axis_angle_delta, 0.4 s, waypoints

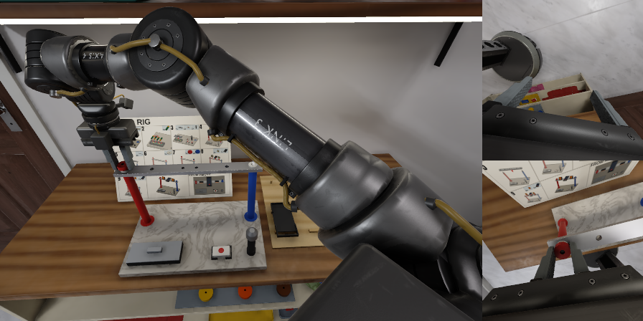R 652 -85 259, 0 0 -100, -61 -79 0, 28. L 355 411 235, 0 0 -100, 89 46 0, 110. Base. Head -38 38. Camera 118 -53 619, 61 -49 -62, -62 -78 0

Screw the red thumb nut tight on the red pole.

right position: -0.1 0.0 0.0; rotation: -0.01 -0.02 -1.00 4.3; gripper: 2.2
left position: 0.0 0.0 0.0
base: 0.0 0.0 0.0
